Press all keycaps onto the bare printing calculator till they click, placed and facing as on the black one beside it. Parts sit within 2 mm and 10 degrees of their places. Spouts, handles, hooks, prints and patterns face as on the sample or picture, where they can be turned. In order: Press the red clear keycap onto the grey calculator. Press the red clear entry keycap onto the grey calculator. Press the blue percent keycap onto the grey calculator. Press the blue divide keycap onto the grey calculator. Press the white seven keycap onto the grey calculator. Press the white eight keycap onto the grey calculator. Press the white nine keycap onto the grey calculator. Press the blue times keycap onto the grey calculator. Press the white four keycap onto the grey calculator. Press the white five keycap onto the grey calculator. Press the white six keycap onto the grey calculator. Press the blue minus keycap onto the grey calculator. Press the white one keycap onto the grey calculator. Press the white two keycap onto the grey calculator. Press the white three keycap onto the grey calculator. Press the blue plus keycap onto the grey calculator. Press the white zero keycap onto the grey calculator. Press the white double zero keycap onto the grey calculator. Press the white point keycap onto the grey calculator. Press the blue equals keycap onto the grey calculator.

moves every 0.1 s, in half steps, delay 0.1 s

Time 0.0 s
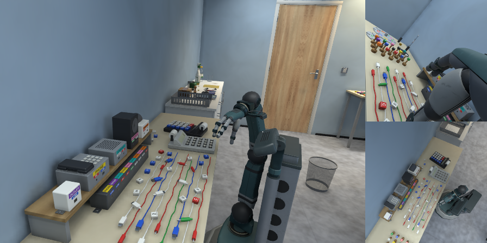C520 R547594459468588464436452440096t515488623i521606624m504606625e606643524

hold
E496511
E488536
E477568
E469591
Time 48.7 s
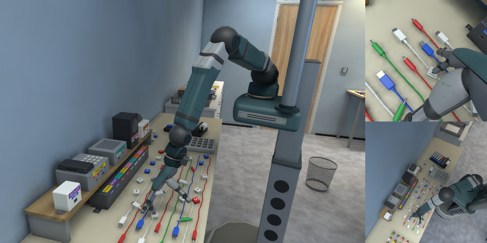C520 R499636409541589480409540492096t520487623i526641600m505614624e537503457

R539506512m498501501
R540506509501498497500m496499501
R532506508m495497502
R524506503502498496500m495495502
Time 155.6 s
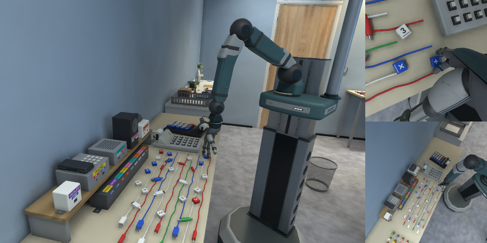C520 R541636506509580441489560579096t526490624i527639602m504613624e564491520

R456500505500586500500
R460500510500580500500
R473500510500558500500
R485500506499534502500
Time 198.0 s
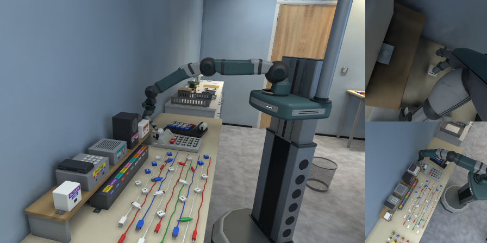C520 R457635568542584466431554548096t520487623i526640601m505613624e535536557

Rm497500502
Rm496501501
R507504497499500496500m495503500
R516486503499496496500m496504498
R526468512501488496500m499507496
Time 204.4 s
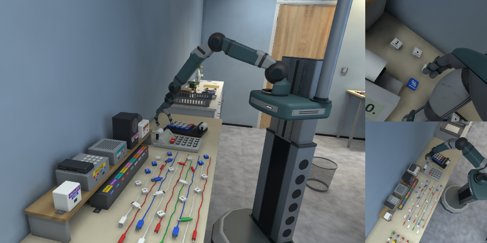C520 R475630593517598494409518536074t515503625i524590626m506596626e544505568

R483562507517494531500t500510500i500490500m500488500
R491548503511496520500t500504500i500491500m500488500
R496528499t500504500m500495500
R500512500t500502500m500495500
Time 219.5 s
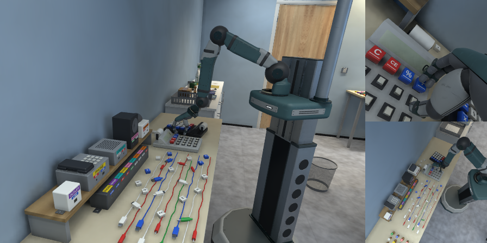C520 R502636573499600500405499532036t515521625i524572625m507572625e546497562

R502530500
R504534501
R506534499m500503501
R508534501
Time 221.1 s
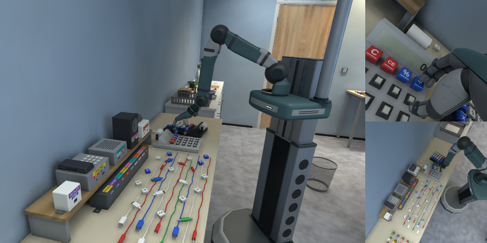C520 R502633572500600500405500532043t515518625i524576626m507576625e547494561

R481470454498490500500
R470486424498484502500
R459496404498480502500
R454500393498478502500
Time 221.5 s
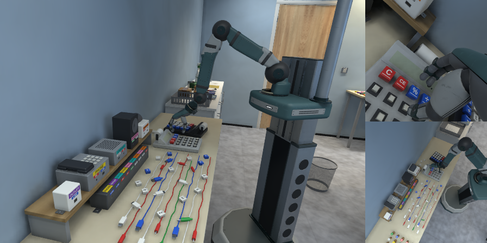C520 R496628559499600499402499522048t515515625i524578626m507578625e547491552

R453500389497478504500
R453500387495478503500
R452500385496480501500
R454502385496480501500
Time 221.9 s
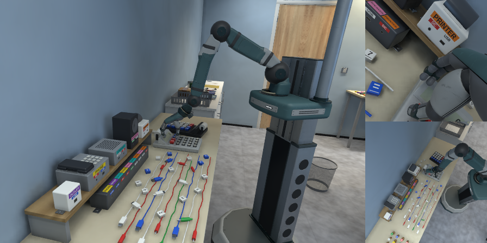C520 R486628535498600497400498506048t515515625i524578626m507578625e544493538

R455508389495482503500
R458520398495484503500
R470546424498488502500
R483564453
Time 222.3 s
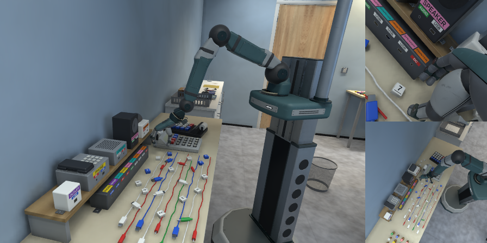C520 R477633515497600495400497494048t515515625i524578626m507578625e541500528

R493556479498498500500
R499536494
R500516498500500502500
hold
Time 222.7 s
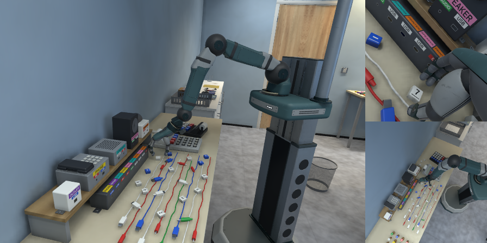C520 R477642512497600494400496493047t515515625i524578626m507577625e538508526

R496504499m499502500
Rm499503500
R496502499t500507500i500494500m499495500
R492508501t500506500
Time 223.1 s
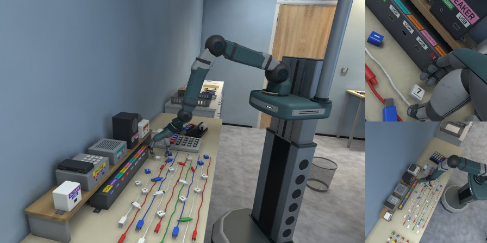C520 R477642512496600494400496493045t515516625i524577626m506575625e538509526

R488514500i500494500m500495500
R490518500t500505500i500493500m500495500
R492518501t500505500i500493500m500495500
R492510501i500493499m500495500
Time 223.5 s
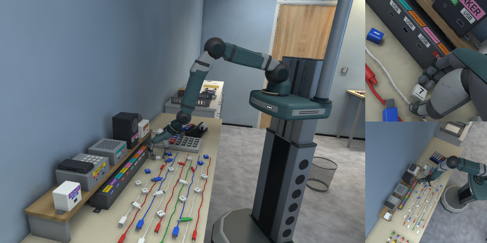C520 R475646512496600494400496493028t515523625i524568626m506565625e536512526

R494504501t500505499i500493499m500496500
R496500501t500505500i500494500m500496501
Rt500505500m500496500
Rt500501500i500501500m500500499
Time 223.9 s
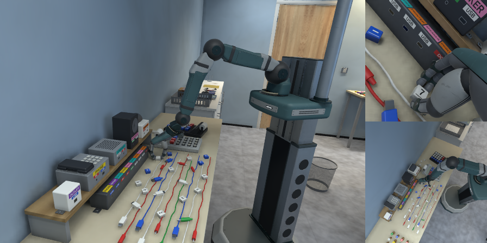C520 R475646512497600494400496493020t515526625i524562626m506560626e536513526

Rt500506498i499499499m500499498
R498500500t501510497i499497498m500497498
hold
R498496500t500510498i499495499m500496499
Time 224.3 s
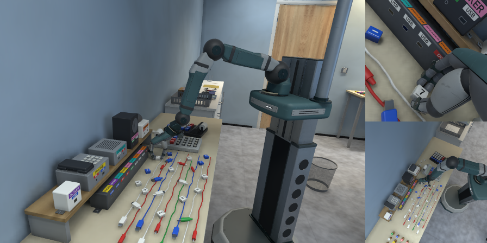C520 R475646512497600494400497493019t516527624i524562625m507560625e536513526

R500482502
R506462511500502500500
R525438536499506504500i500496499
R543428562499512508500
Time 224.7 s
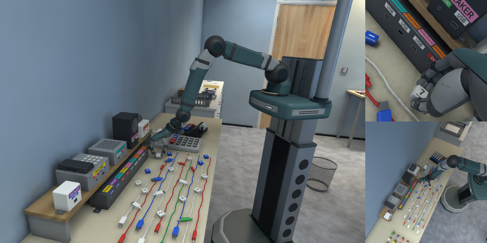C520 R477639516495600494400495495019t515527624i523562625m507560625e539505528

R558450582498516512500
R568480596500520512500
R571496602500522512500
R569500602502522512500
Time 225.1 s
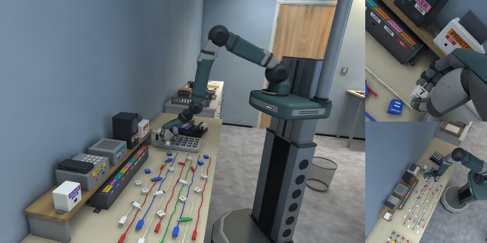C520 R490632535485599494401486509019t515527624i524561625m507561625e542497538

R561502587502520511500
R546504564501516508500
R524514538501510504500
R509522518t501508498i499497499
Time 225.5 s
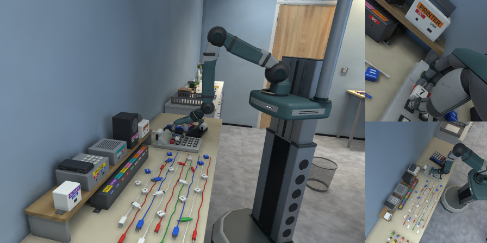C520 R499633548479598497404480520019t515527624i524561625m507561625e541499547

R503516507t501506499m499497499
hold
R500500500i500497499
hold
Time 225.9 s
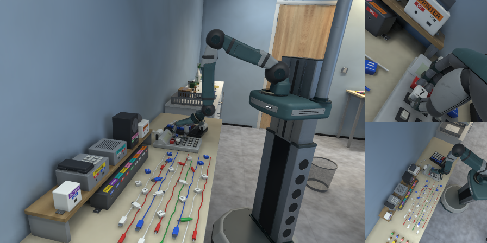C520 R500635549479598497404480521019t516527625i524562625m506560625e540501548

hold
R499502496504496501500
R497504493508492499500
R497510493
R498514498502498500500
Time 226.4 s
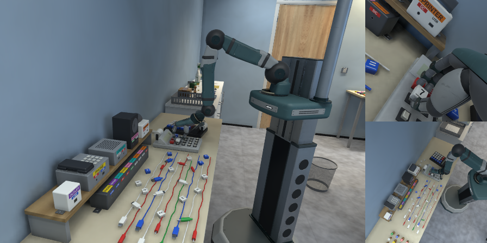C520 R499635548479598500404479516019t516527625i524562625m506560625e540502547

R500512500
R500506500500500500500
hold
hold
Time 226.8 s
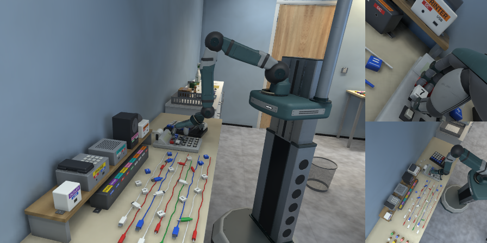C520 R499638548479598500404479516019t515527625i524561625m506560625e539504547

R500502500500500502500t500504499i500499499m500498499
R500500500501500504500t500501500i500499500m500500501
R502500500501500504500t500498500i500502500m500502500
R502500500501500504500t500496500i500504500m500505500
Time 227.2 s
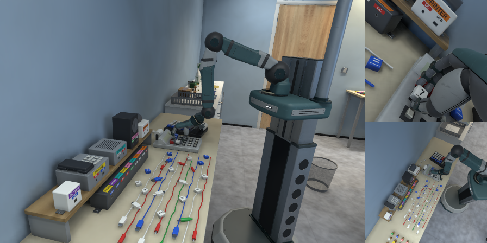C520 R499638548477597500404477516021t515526625i524562625m506561626e539505547

R500498500499500504500t500492500i500511500m500512500
R500494500500500500500t500494500i500509500m500511500
R508490499500498490500t500496500i500509501m500510500
R517490497499498480500i500503500
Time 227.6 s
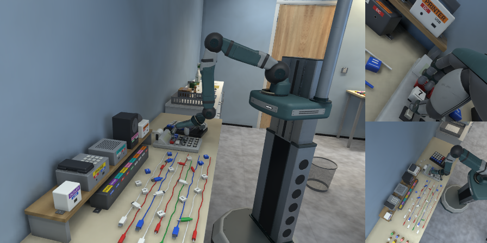C520 R499637548476597501404477516035t515521625i524571625m506571625e539503547

R523490496500496472500m500501500
R525490496501494468500t500501500i500499500m500499500
R518498499500496476500m500498500
R508510499500498486500
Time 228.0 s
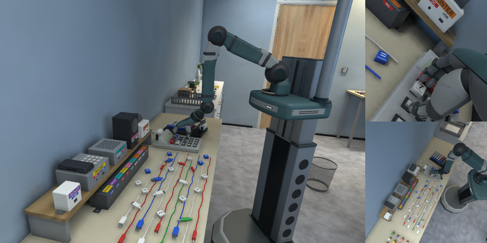C520 R505635547496600500401496512038t515520625i524573625m506573625e543495546

R502522500
R502530500
R504534501i500502501
R504534501i500503501m501502501
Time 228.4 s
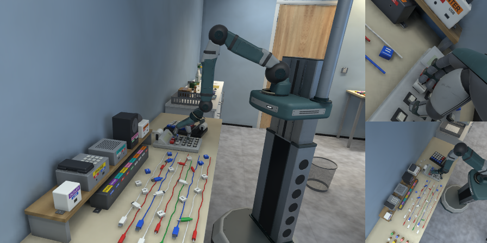C520 R505636547497600501401497512034t515521624i524570624m506570624e542497546

R506534501499500494500i500504502m501503502
R508530501i500506502m501505502
R508518501i501507503m501505503
R508504501i501507503m501506503
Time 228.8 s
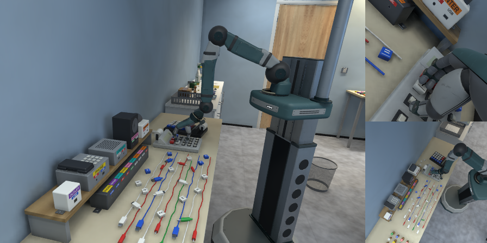C520 R505637547496600500401496512033t515521625i523569624m506570624e542497546

R504494501i501507502
R502488500
R500490502i500501500m500501500
R500494502i500497499m499498499
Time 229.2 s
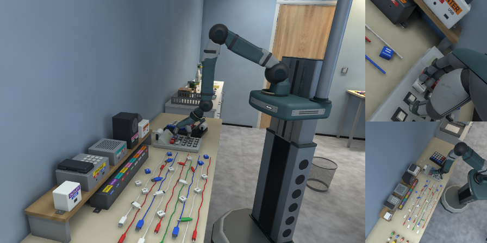C520 R506635547499600500401499512039t515521625i524576626m507575627e544494546

Rm499497499
Ri500497499
R500498498t500494500i500505500m500505500
R498488488500498500500
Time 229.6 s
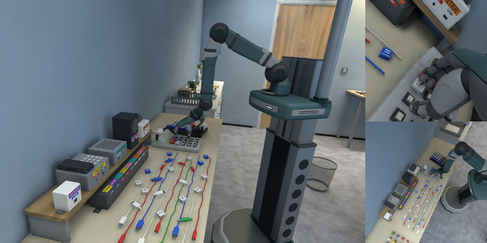C520 R506634547500600500401500512037t515521624i524573625m506573626e544494546

R496480473500494500500
R489486440500484500500
R485496406500476502500
R480500387500472502500
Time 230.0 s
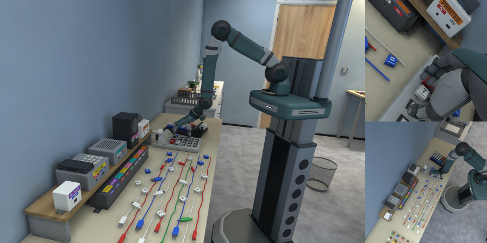C520 R504631538500600500400500504048t515516624i524578626m506579626e545492538

R479500379500472502500
R480500375498472502500
R480500373498472502500
R480502373500472502500
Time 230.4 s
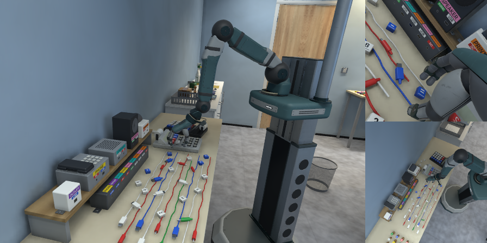C520 R499631513498600500401498483048t515516624i524578626m506579626e545493523

R481506377498474502500
R484526396498480502500
R489548419498486502500
R493550452498492502500
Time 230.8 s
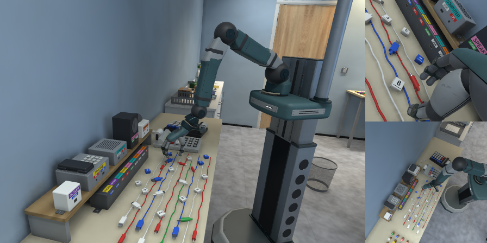C520 R495635490497600499406497467048t515516624i524578626m506579626e545500511

R499540480
R503522494
hold
hold
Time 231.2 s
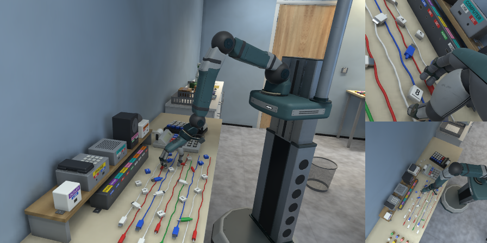C520 R495642486497600498407497465048t515516624i524578626m506579626e543505509

hold
R496506501t500506500i500494500m500494500
R494514501
R496518499t500506500i500494500m500494500
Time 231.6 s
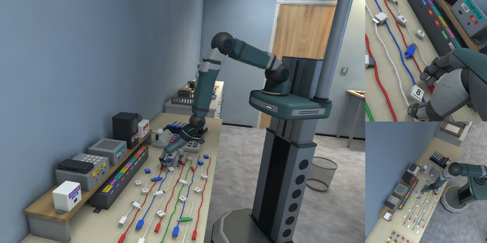C520 R494644486497600498406496465040t515519624i524574626m506575626e543507509

R498518500t500505500i500494500m500494500
Rt500504500i500494500m500494500
R498504500t500504500i500494500m500494500
R496500499t500504500i500494500m500494500
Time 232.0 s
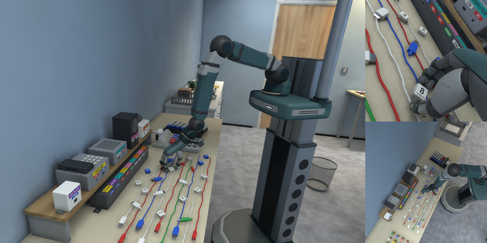C520 R494646486497600498406496465028t515524625i524567626m506568626e542509508

Rt500505500i500494500m500494500
Rt500505500i500494500m500494500
Rt500505500i500494500m500494500
Rt500502499i499498499m500498499
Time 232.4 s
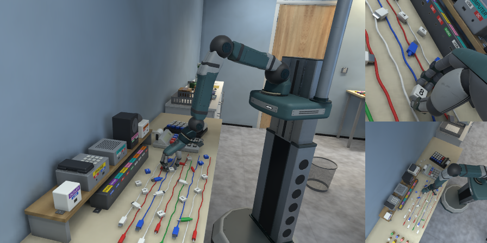C520 R493646486497600498406496465020t516527625i524562626m506562627e542509508

Rt500507498i499497499m500497498
R500498500t501511497i499496498m500496497
R499482504
R502462512500502500500t500511497i499495498m500495498
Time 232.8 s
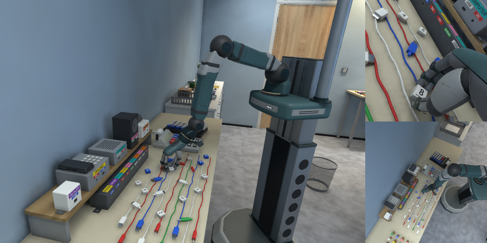C520 R493645486497600499406496465019t516528624i524561626m507562625e542508509

R506440541500508502500
R508428574497514506500
R510448601497520508500
R514478618499524508500
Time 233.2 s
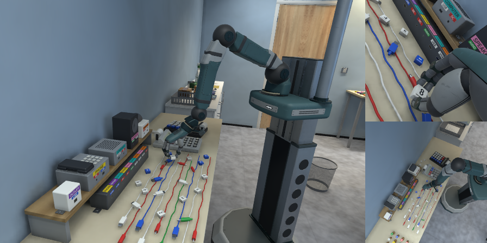C520 R495632500493600498404492474018t515528624i524561625m507562625e545496517

R513496624499526508500
R514500626499528508500
R516502628499528508500
R514502628501530508500
